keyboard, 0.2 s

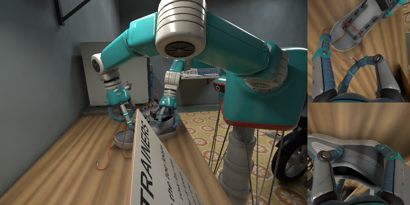R 42 306 629, -20 92 -34, 89 3 -46, 84, tips 0 -51 123, 55 0 123, 0 46 123, -58 0 124. L -110 230 509, 22 97 2, 90 -22 39, 0, tips 0 6 111, 81 0 119, 0 -7 112, -84 0 118. Base. Camera 364, -1 30 95, 100 3 0

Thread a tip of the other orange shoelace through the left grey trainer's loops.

R> x15 index -1 0 0 L> d27 f5 w21 k1 e3 l6 thumb 0 -1 -1 index -1 0 1 middle 0 2 -3 ring 2 0 1
